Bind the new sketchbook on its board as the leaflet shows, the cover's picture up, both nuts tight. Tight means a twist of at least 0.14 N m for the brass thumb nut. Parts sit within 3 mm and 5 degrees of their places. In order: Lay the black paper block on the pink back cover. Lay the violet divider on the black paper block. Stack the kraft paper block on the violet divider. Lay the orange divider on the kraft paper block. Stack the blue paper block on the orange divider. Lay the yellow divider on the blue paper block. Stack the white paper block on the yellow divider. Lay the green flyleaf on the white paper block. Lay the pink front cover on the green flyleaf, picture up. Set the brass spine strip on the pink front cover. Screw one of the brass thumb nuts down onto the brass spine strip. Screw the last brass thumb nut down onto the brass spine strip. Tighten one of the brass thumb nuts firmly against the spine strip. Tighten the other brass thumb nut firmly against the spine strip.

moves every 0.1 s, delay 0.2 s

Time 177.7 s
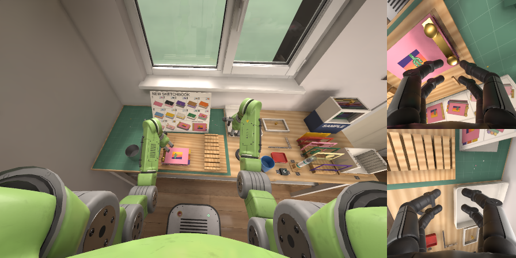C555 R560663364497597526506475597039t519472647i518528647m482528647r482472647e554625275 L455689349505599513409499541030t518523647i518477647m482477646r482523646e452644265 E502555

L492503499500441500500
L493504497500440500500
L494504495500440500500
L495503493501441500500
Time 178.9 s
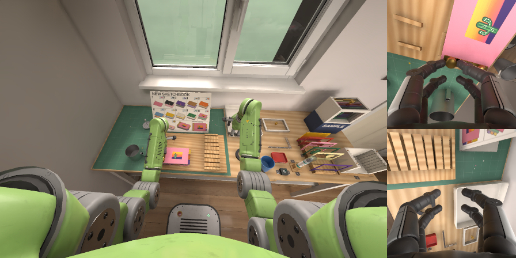C555 R560663364497597526506475597039t519472647i518528647m482528647r482472647e554625275 L449692344486599496526500403019t518517647i518482647m482484647r482516646e453643270 E502555

Lt501487495i500517493m500513494r500487494
L500500499t500484494i500522491m500517492r500484492
Li500522491m500512494
L500500500500502500500t500486494i500520492m500509496r500491496
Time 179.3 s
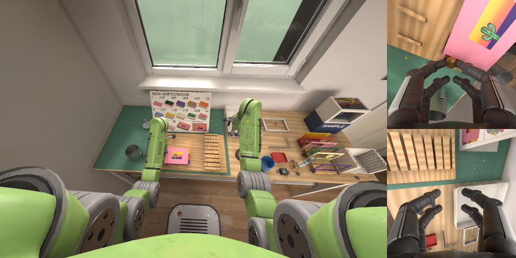C555 R560663364497597526506475597039t519472647i518528647m482528647r482472647e554625275 L449692343487599495535500406017t518516647i518483647m482492644r482508644e453643270 E502555

L499500500500509500500t500493498i500510497m500499501r500501501
L499499502500519500500i500509497m500498501r500502501
L499500504500533500500t500493498
L500500505500545500500
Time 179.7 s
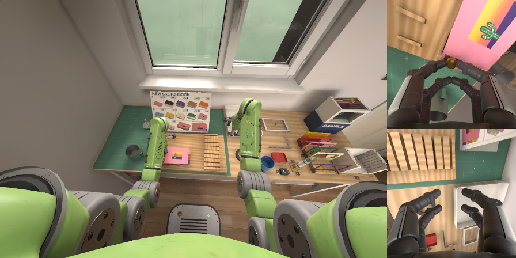C555 R560663364497597526506475597039t519472647i518528647m482528647r482472647e554625275 L449692344486599496530500405017t518515647i518483647m482494643r482507643e453643270 E502555

L501500506500552500500
L502500506500555500500
L503499506500556500500
L505499505501556500500
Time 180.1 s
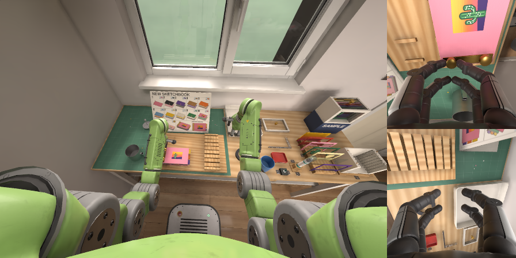C555 R560663364497597526506475597039t519472647i518528647m482528647r482472647e554625275 L449692347487599505464500407017t519516647i518483647m482493644r482508644e453644267 E502555

L506499504501557500500
L507499502501557500500
L507500501500556500500
L508500499500556500500
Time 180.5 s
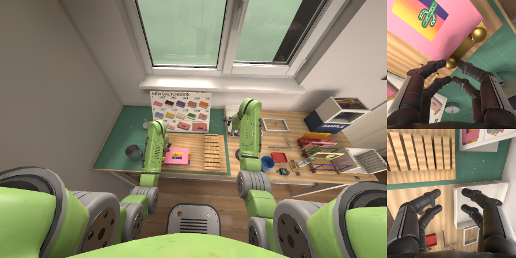C555 R560663364497597526506475597039t519472647i518528647m482528647r482472647e554625275 L451692349493599512412500452017t519516647i518483647m482493644r482508644e452644265 E502555

L508499498500556500500
L508500496500557500500
L507500495500557500500
L506500493500557500500
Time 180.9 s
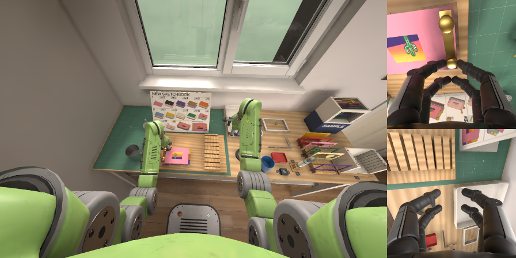C555 R560663364497597526506475597039t519472647i518528647m482528647r482472647e554625275 L454692349504599513404500528017t519516647i518483647m482493644r482508644e452643265 E502555

L505499492500557500500i501509498e499499508
L504500492500557500500e499499509
L502500492500556500500i501508498
L500500491500556500500i501508497
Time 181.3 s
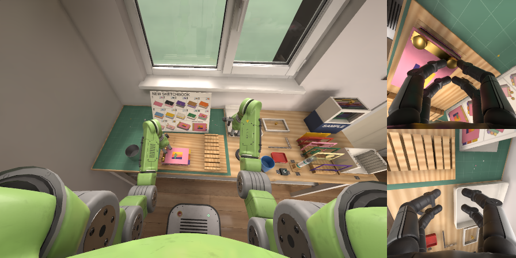C555 R560662364497597526506475597039t519472647i518528647m482528647r482472647e554625275 L457691346513599505463500593017t519517648i518483647m482493644r482508644e451642267 E502555

L499500491500557500500i501509497
L497500491500557500500i502508497
L496500492500557500500i502508498
L495500493500557500500i502508498
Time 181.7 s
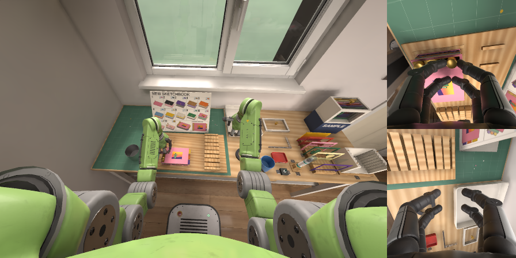C555 R560662364497597526506475597039t519472647i518528647m482528647r482472647e554625275 L457692343513599495541500591017t519517648i518483647m482493644r482508644e451640270 E502555

L494500494500557501500t499492497i502508497
L492500496500556501500i502509497
L492500497499555500500i502509497
L493500499499552500500t500494498i501506498
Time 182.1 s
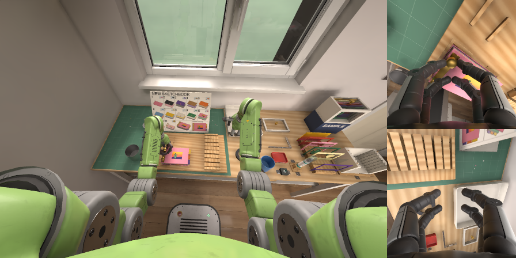C555 R560662364497597526506475597039t519472647i518528647m482528647r482472647e554625275 L455692341506599488590500544017t519516647i518483647m482493644r482508644e451638271 E502555

L494499500500541500500t500498500i500502500
L496499500500528500500t500501500i500499500m500499500r500501500
L498500500500514500500t500502500m500498500r500502500
Lt500502499i500498499m500497500r500503500
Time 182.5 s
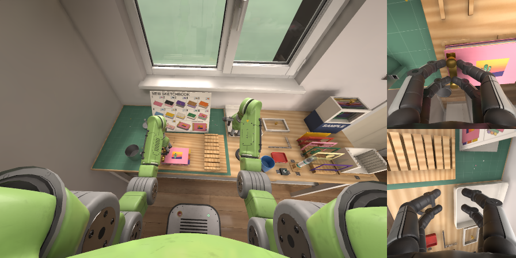C555 R560662364497597526506475597039t519472647i518528647m482528647r482472647e554625275 L452692341496599487596500471019t519517648i518482648m482493644r482508644e452635272 E502555

L500499499t500503499m500497500r500503500
Lt500505500i500495500m500491501r500507501
L500499499t500505500m500489502r500510502
Lt500503500i500497500m500490502r500509502
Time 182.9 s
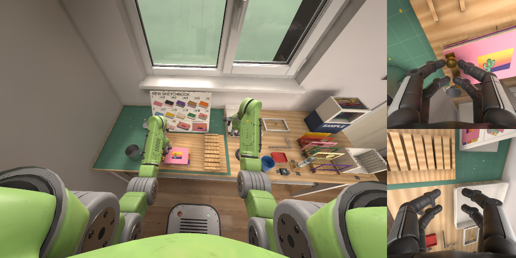C555 R560662364497597526506475597039t519472647i518528647m482528647r482472647e554625275 L452692341495599487593500463024t519520647i518480647m482489644r482512644e452635272 E502555

L501497499500494500500t500501500i500499500
L502495499500486500500m500497501r500503501
L503492498501472500500t500499500r500502501
L505490496501458500500m500499500
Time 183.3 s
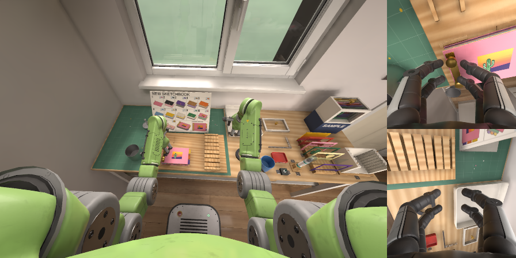C555 R560662364497597526506475597039t519472647i518528647m482528647r482472647e554625275 L452691341495599486595500468031t519524647i518477647m482479646r482521646e452634272 E502555

L506491494500448500500m500499500r500501500
L506494493500443500500
L506497492500441500500
L506499492500440500500
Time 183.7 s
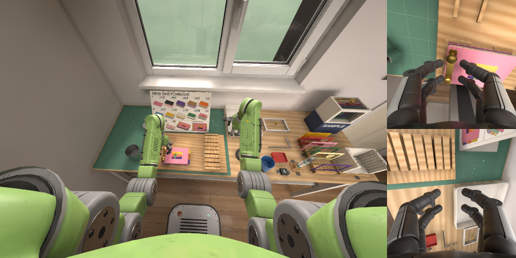C555 R560662364497597526506475597039t519472647i518528647m482528647r482472647e554625275 L454688339504599487596500528030t519523647i518477647m482478647r482522647e452636270 E502555

L504500493500440499500
L503500494500441499500
L502500495500441500500
L500499495500440500500
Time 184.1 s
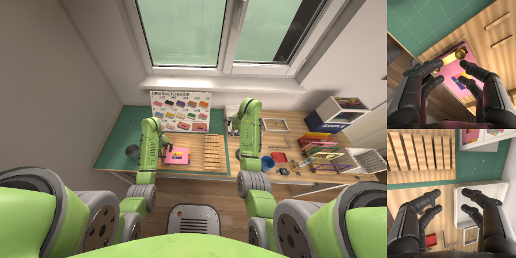C555 R560662364497597526506475597039t519472647i518528647m482528647r482472647e554625275 L456688337512599495543499590030t519523647i518477647m482477647r482523647e451641264 E502555

L498499495500440500500
L497500494500441499500
L496500494500441499500
L494500493500441500500
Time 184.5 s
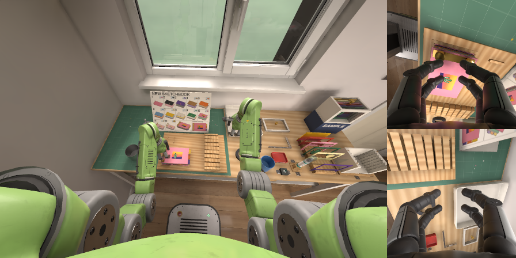C555 R560662364497597526506475597039t519472647i518528647m482528647r482472647e554625275 L456687336512599506461499592030t519523647i518477647m482477647r482523647e451644256 E502555

L493500493500440500500
L493501495500440500500
L493501497500443500500
L493502497500447500500
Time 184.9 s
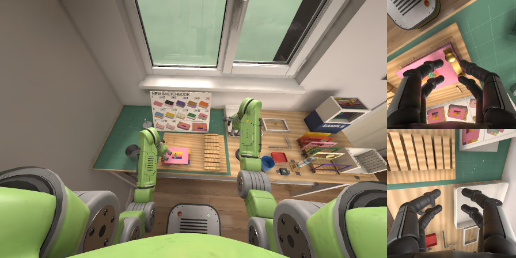C555 R560662364497597526506475597039t519472647i518528647m482528647r482472647e554625275 L454688334504599514405499533030t519523647i518477647m482477647r482523647e452646250 E502555

L494501498500459500500
L496501499500473500500
L498500499500486500500
hold
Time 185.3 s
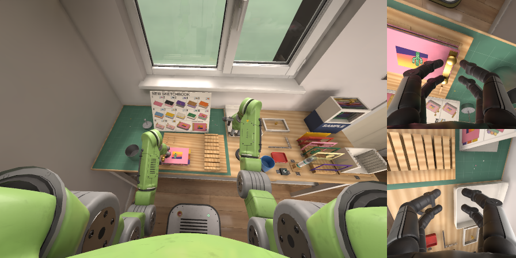C555 R560662364497597526506475597039t519472647i518528647m482528647r482472647e554625275 L451688333495599513405499467030t519523647i518477647m482477647r482523647e452646250 E502555

hold
L500501499
L500503499t500496500i500504500m500503500r500497500
L500506499t500494500i500509500m500508500r500492500
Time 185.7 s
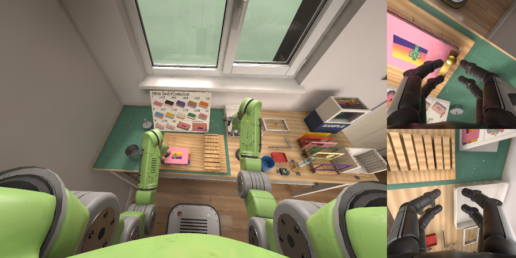C555 R560662364497597526506475597039t519472647i518528647m482528647r482472647e554625275 L450688333494599513408499460030t519523647i518477647m482477647r482523647e452646250 E502555

L500507499t500494500i500508500m500510500r500490500
L499506499t500494500i500506500m500505500r500495500
L500504499t500498499i500502499
Lt500494497i500510496m500506497r500494497
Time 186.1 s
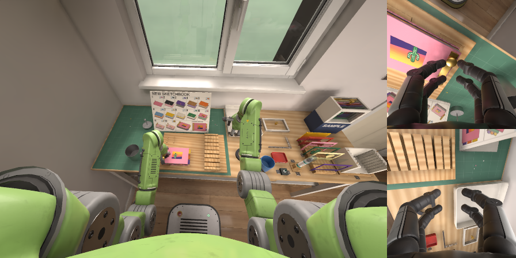C555 R560662364497597526506475597039t519472647i518528647m482528647r482472647e554625275 L450691333494599513408499460019t519517647i518483647m482484647r482516647e452646250 E502555

Lt500489495i500518493m500514494r500486494
Lt500485494i500522491m500517492r500483492
hold
hold
